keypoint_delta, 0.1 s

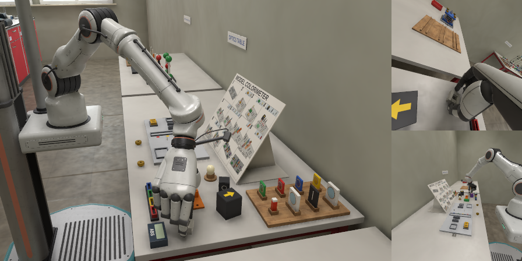R -30 566 698, -1 100 0, -17 -1 -99, 24, tips 22 35 176, 22 99 177, 9 61 105, -14 57 94, -30 56 84. Base. Camera 592, 0 40 92, 100 1 0

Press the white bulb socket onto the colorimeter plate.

R500501499499500495501500506t500505499i500495499m499500499r500500499l500499500 B500500500
